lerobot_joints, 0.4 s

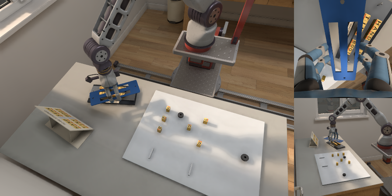R joints 30 37 96 1 47 111, 801 -288 99, 0 1 -100, -78 -63 -1, 74, tips 18 -43 147, 18 47 147, -18 47 147, -18 -43 146. Torso joints 386. Camera 1184 109 758, -50 -29 -82, -39 92 -8
{"j1.pos": 29.7, "j2.pos": 37.2, "j3.pos": 96.3, "j4.pos": 1.0, "j5.pos": 47.0, "j6.pos": 110.9, "grip.pos": 59, "thumb_x.pos": 18.4, "thumb_y.pos": -43.2, "thumb_z.pos": 147.0, "index_x.pos": 18.4, "index_y.pos": 47.0, "index_z.pos": 146.6, "middle_x.pos": -18.4, "middle_y.pos": 47.2, "middle_z.pos": 146.7, "ring_x.pos": -18.4, "ring_y.pos": -42.7, "ring_z.pos": 146.4, "t1.pos": 386.3}

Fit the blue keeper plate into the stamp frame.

{"j1.pos": 36.0, "j2.pos": 39.1, "j3.pos": 98.0, "j4.pos": 0.8, "j5.pos": 43.2, "j6.pos": 126.3, "grip.pos": 47, "thumb_x.pos": 18.4, "thumb_y.pos": -31.9, "thumb_z.pos": 145.9, "index_x.pos": 18.4, "index_y.pos": 26.0, "index_z.pos": 144.6, "middle_x.pos": -18.4, "middle_y.pos": 24.8, "middle_z.pos": 144.7, "ring_x.pos": -18.4, "ring_y.pos": -17.7, "ring_z.pos": 142.4, "t1.pos": 386.3}
